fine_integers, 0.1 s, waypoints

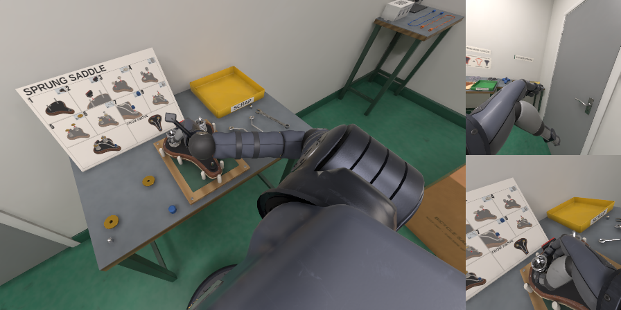R 559 -286 896, 70 33 -64, 42 -91 -1, 20, tips 15 22 124, 15 68 125, 6 45 63, -10 42 56, -22 42 51. L 503 359 1205, 86 7 -50, -17 -89 -42, 96, tips 15 12 123, 21 -106 124, 4 -106 125, -13 -107 122, -28 -104 102. Base. Head -50 53. Camera 98 -57 1416, 38 -46 -80, -77 -64 0
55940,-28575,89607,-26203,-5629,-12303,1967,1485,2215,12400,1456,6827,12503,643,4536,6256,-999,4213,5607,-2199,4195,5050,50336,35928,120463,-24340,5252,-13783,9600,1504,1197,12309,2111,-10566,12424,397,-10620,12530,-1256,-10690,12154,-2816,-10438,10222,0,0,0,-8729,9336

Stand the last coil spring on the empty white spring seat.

55885,-28622,89050,-26162,-5721,-12291,381,1636,3881,12011,1729,5222,12060,644,4458,6294,-951,4084,5715,-2133,4114,5083,50301,35956,120477,-24336,5249,-13789,9600,1502,1195,12310,2112,-10562,12425,397,-10616,12531,-1257,-10692,12153,-2816,-10436,10223,-4,0,-1,-8705,9336
